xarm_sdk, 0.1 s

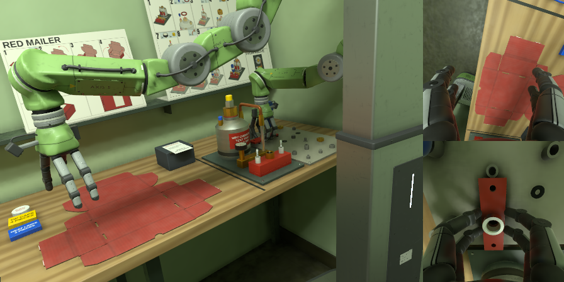R 487 6 20, 0 0 -100, -98 -20 0, 34, tips 19 -25 146, 18 25 146, -18 25 146, -18 -26 146. L 73 764 179, 0 0 -100, 92 40 0, 126, tips 18 74 147, 18 -74 147, -18 -74 147, -18 74 147. Base. Camera -633 701 458, 88 -35 -31, -41 -91 -12
right.set_servo_cartesian([486.6, 6.5, 20.1, -179.7, 0.2, -78.4])
right.set_gripper_position(232)
right.move_thumb(18.7, -25.5, 145.9)
right.move_index(18.4, 25.0, 145.6)
right.move_middle(-18.4, 24.6, 145.6)
right.move_ring(-18.4, -25.9, 145.5)
left.set_servo_cartesian([73.2, 763.6, 179.3, -179.9, 0.1, 113.4])
left.set_gripper_position(850)
left.move_thumb(18.4, 74.0, 146.6)
left.move_index(18.4, -74.1, 146.5)
left.move_middle(-18.4, -74.1, 146.5)
left.move_ring(-18.4, 74.1, 146.5)
base.move(0.0, 0.0, 0.0)

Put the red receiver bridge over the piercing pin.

right.set_servo_cartesian([487.4, 6.3, 20.5, -179.8, 0.2, -78.0])
right.set_gripper_position(131)
right.move_thumb(18.7, -9.8, 141.1)
right.move_index(18.4, 2.4, 137.7)
right.move_middle(-18.4, 2.0, 137.7)
right.move_ring(-18.4, -3.0, 137.7)
left.set_servo_cartesian([73.1, 763.6, 179.2, -180.0, 0.1, 113.4])
